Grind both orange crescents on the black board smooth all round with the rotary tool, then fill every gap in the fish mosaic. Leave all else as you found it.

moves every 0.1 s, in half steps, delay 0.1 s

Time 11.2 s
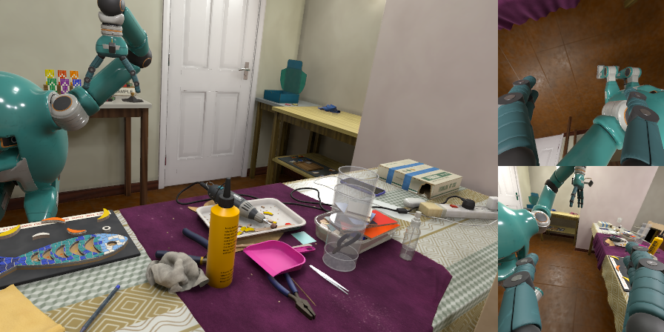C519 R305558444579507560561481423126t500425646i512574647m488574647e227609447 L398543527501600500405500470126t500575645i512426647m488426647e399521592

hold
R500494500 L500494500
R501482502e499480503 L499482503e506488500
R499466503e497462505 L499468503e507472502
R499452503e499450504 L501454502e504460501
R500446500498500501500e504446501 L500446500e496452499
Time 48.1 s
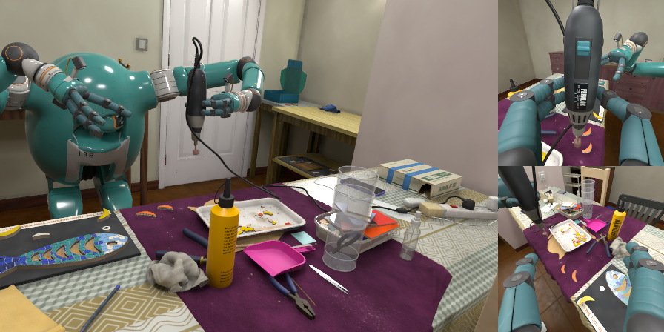C519 R427550451588547492491500400126t500425646i512574647m488574646e320567431 L467544479442501419419502558039t500528645i512471646m488472646e501523600

R554492528500506500500 L468578449499480503500
R549484528499512498500 L474568460500484500500
R542476526499520496500 L482552470499486498500
R535470524499526496500 L491526484
R531468523499528496500
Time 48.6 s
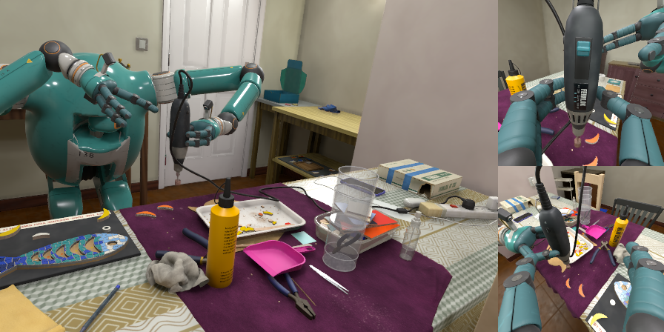C519 R440546457587546481479500402126t500425646i512574647m488574646e340563430 L460561467455500411411500545039t500528645i512471646m488472646e506528585

R528466522499528496500 L500496500
R525466519499528496500 L500496500500500500500
R520472515499522496500
R515480512499516498500
Re519480506
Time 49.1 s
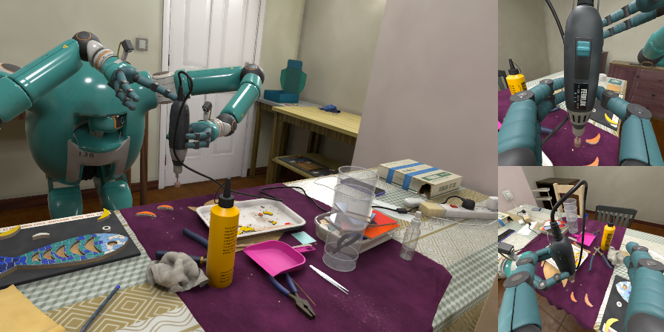C519 R447538461582543461457500410126t500425646i512574647m488574646e360553434 L460561467455500411411500545039t500528645i512471646m488472646e506528584

hold
hold
R500498500
hold
R505502496
R512506492
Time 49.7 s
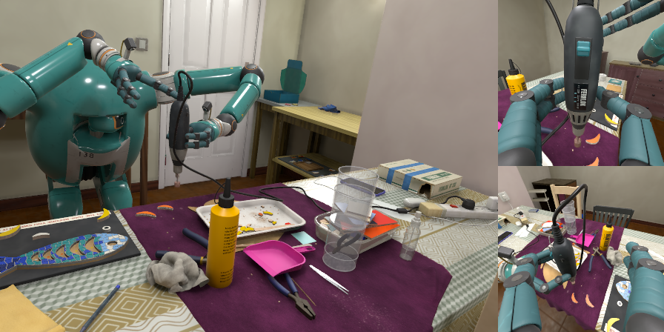C519 R447537462581543459455500411126t500425646i512574647m488574646e363551435 L460561467455500411411500545039t500528645i512471646m488472646e506528585

R522512489
R525514485
R527514485
R524512484
R516512486
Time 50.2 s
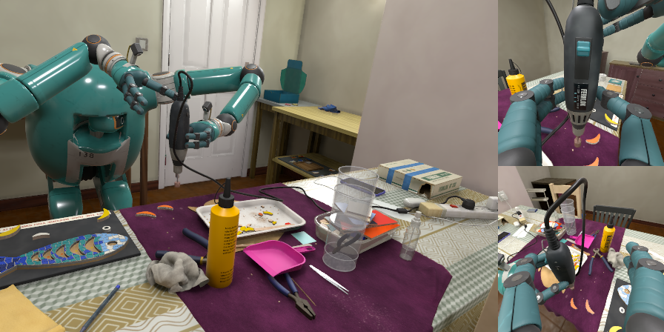C519 R453540458581543459455500411126t500425646i512574647m488574646e363553435 L460561467455500411411500545039t500528645i512471646m488472646e506528585

R509512489
R504514492
R499516496
R498516501
R500518500e491506497
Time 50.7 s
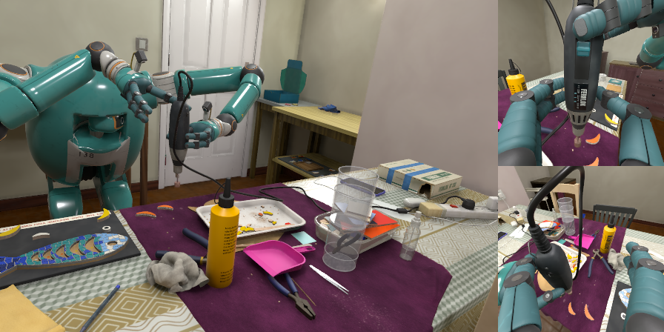C519 R455544456581543459455500411126t500425646i512574647m488574646e362557435 L460561467455500411411500545039t500528645i512471646m488472646e506528585

R500520500
R499518498500502500500
R500514500t500501500
R500512500
Rt500502501
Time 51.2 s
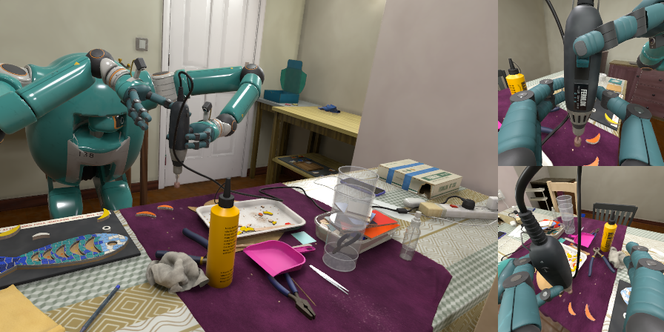C519 R455548456581542459455501411126t500423645i512574647m488574646e361559435 L460561467455500411411500545039t500528645i512472646m488472646e506528584

R501502502t500502501
R502494506
R499488511t500502501
R487482519
R474478523t500500499
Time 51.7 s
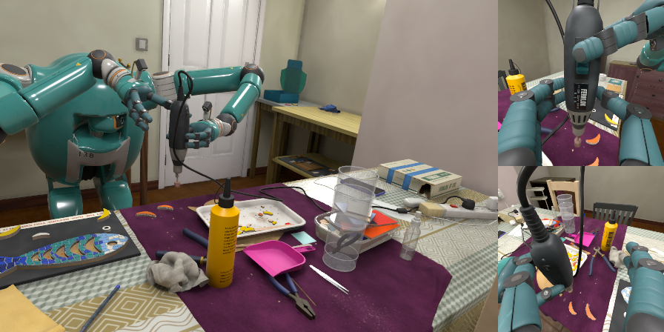C519 R455548457581543459454500411126t500425646i512574647m488574646e362559435 L460561467455500411411500545039t500528645i512472646m488472646e506528584

R466476526t500499500
R468478523
R480486515
hold
hold
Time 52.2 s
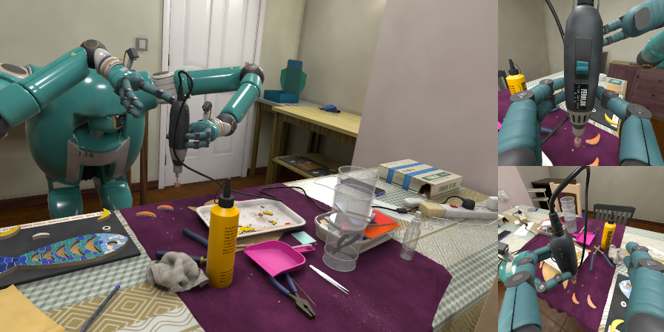C519 R449543462581542459454500411126t500425646i512574647m488574646e363555435 L460561467455500411411500545039t500528645i512472646m488472646e506528584

hold
hold
hold
hold
hold
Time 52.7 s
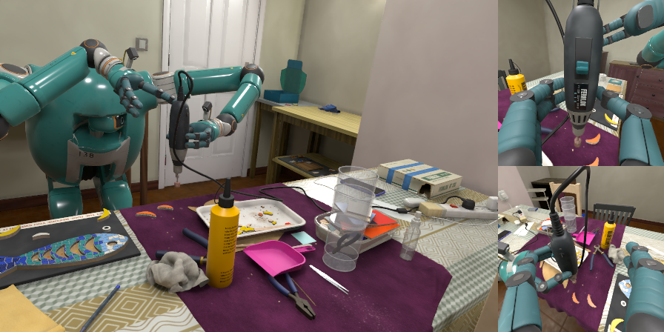C519 R448543462581543459454500411126t500425646i512574647m488574646e363555435 L460561467455500411411500545039t500528645i512472646m488472646e506528584

hold
hold
hold
hold
hold
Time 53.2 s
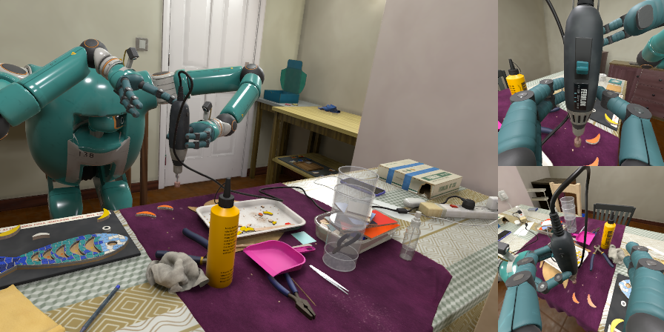C519 R449543462581543459454500411126t500425646i512574647m488574646e363555435 L460561467455500411411500545039t500528645i512472646m488472646e506528584

hold
hold
hold
R486508490501486502500e460506486
R470520480499472504500
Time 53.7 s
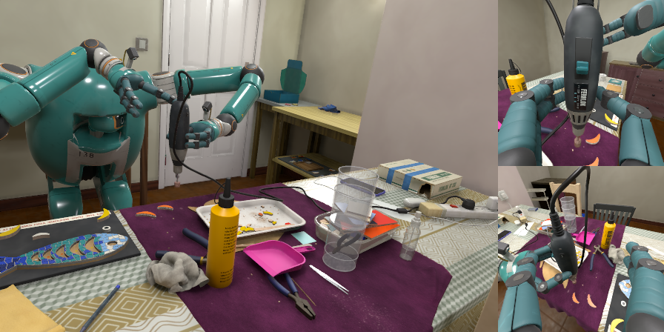C519 R449543462581543459454500411126t500425646i512574647m488574646e363555435 L460561467455500411411500545039t500528645i512472646m488472646e506528584

R453538467499460504500
R447552461497454505500
R456568462491464503500
R472582467483480499500
R487596473476494497500
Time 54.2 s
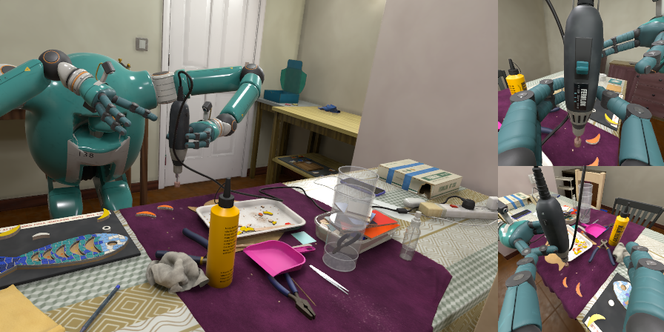C519 R438554455588545485485496401126t500425646i512574647m488574646e333567431 L460561467455500411411500545039t500528645i512472646m488472646e506528584

R491604473473502496500
R494608475473506494500e452570533
R496606476473508494500e458572537 L497500499
R499600477475506496500e465568541 L492506490501508502500
R502590480482504496500e473562540 L485514480505518503500
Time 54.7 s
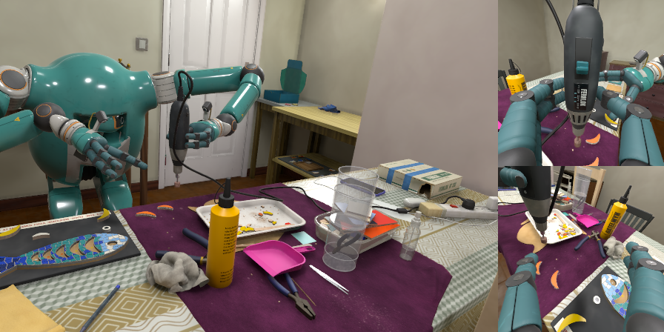C519 R436581448589537475485473405126t500425646i512574647m488574646e318585438 L460561467455500411411500545039t500528645i512472646m488472646e506528584

R509574484489504497500e489548531 L474526466509528503500
R518558490495502497500e504536524 L468536456512536504500
R518542492 L465538451512540504500
R513528494 L465540451514538504500t500468486i500526491m500526491
R506514498 L463540451514538504500
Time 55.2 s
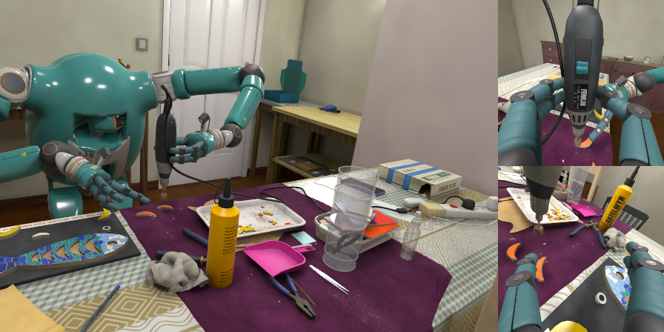C519 R439600444590532470482465408126t500425646i512574647m488574646e315597446 L453569458433505426426493567039t500528645i512472646m488472646e505527565

L466538454512538504500
L471530463512532504500
L479520473509522503500
L489508487
L497502497500502500500
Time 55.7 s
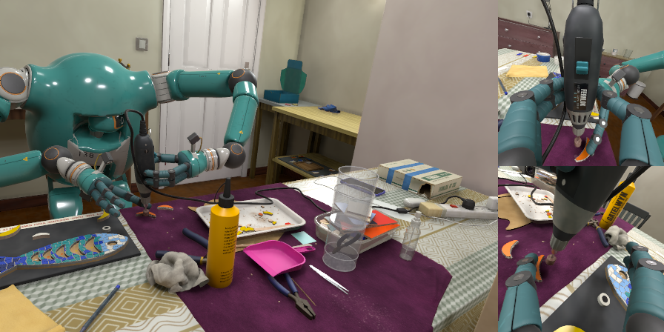C519 R439602443590532470482465408126t500425646i512574647m488574646e316598447 L445579448414510451450482585039t500528645i512471646m488472646e498531539

hold
hold
R500500500
hold
hold
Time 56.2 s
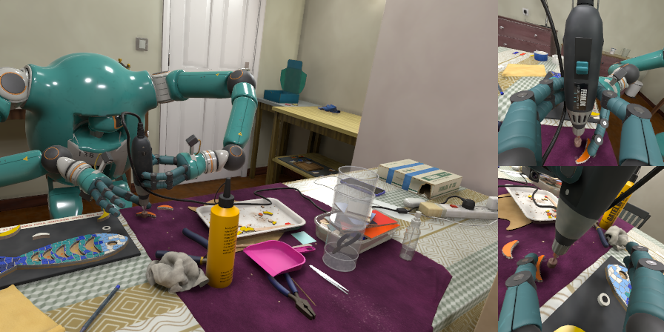C519 R439601443590532470482465408126t500425646i512574647m488574646e316598447 L444579448413510452451482585039t500528645i512471646m488472646e497531538

hold
hold
hold
hold
hold
